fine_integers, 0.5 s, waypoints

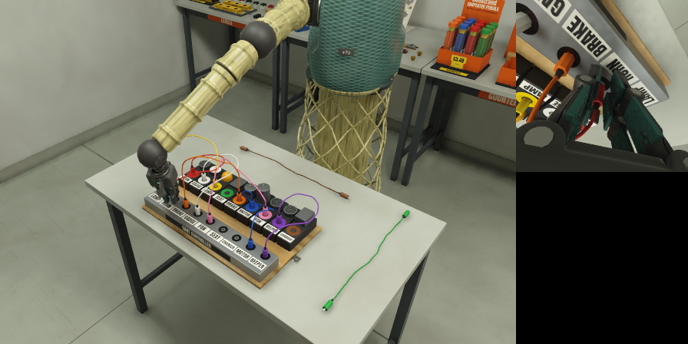R 880 -451 90, -32 -3 -95, 14 -99 -1, 14. Base. Camera 1860 182 1034, -76 -25 -60, -31 95 -1
87970,-45124,8981,30801,2180,-5137,1444,0,0,0

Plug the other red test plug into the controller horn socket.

87927,-45076,7655,30909,2218,-5172,31,13,1,3
